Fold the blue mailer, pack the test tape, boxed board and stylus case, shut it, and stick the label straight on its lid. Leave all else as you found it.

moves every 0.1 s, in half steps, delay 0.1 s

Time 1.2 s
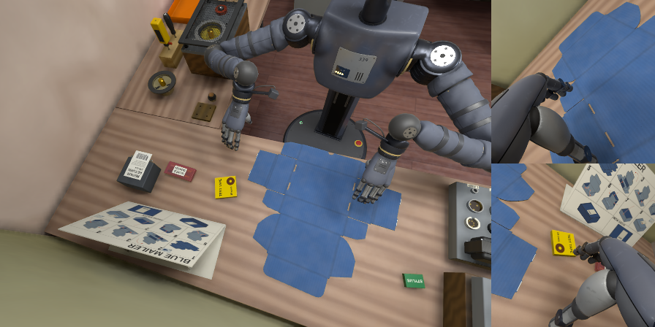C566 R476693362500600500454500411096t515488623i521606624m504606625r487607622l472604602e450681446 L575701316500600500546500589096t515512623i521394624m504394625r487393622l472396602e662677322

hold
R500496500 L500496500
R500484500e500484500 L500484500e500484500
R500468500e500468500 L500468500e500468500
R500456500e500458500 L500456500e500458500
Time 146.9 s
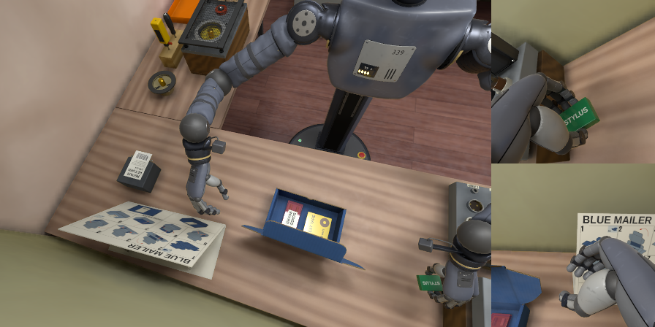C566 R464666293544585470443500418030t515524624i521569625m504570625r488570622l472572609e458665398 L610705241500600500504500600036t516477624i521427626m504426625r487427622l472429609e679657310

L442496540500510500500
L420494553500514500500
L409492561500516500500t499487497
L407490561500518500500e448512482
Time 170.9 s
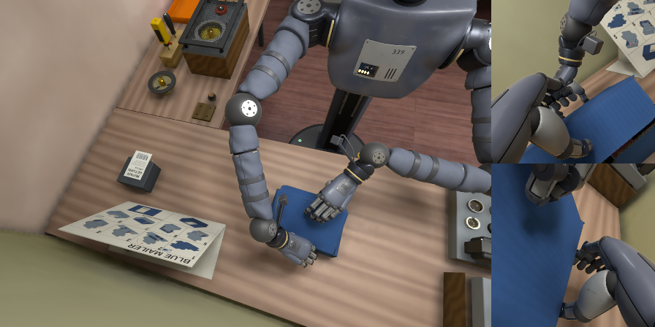C566 R519716267501600499591499458059t515509624i521584625m504584625r487584621l472587609e484631343 L532693296456588482553542574063t516494624i521416626m504416625r487415621l472414609e646669304

L491526479493500505500t499497500
Ri500501501 L492520477t499495500
Lt498494500
Rt502500501 Lt497493500
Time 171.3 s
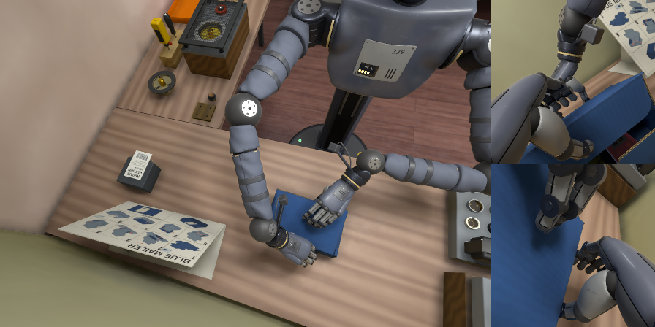C566 R519716267501600499591499458060t514509624i520585625m504584625r487584621l472587609e484631343 L531697293454587480552544573064t517495624i521416626m504416625r487415621l472414609e646671305

L500502493t497493500
Rt502500500 Lt497492500
Rt502501500i501501500m501499500 Lt497492500
Rt501510499i501496499m501497499 Lt497492500
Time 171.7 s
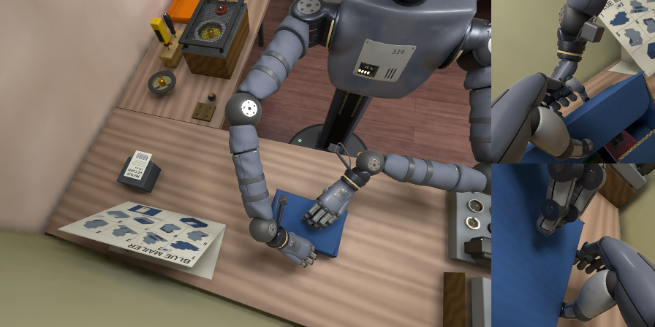C566 R519716267501600499591499458060t514509625i520585626m504584625r487584621l472587609e484631343 L531697293454586480552545573062t516493624i521416626m504416625r487415621l472414609e646671305

Rt502518498i500492499m500495499
Rt502520497i500490499 L499500495t497493500
Rt501508499i500494500m500499500
Rt500495501i501500501m500502501 L499504495499498497500t497494500
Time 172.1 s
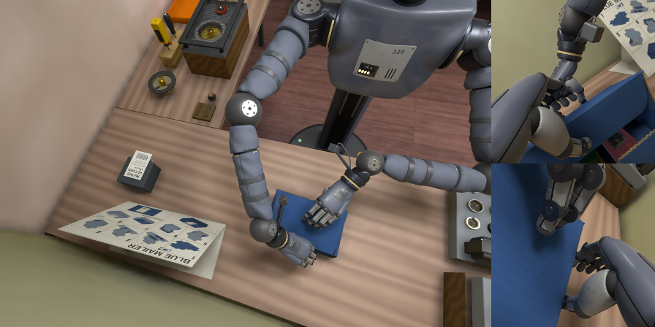C566 R519716267501600499591499458037t515527622i520577625m504580625r487584621l472587609e484631343 L531697293454586480552545573059t515490624i521416626m504416625r487415621l472414609e646671306

Rt500490502i501503501 L498514496502496492500
Rt500490501i501503500m500502500 L498524496504496486500t497495500
Rt501493501i501503500m500502500 L497532498505496484500e478494494
Rt501494500 L497532501505496487500t498499500i499499500m501498500r500498500l500498500e479496497
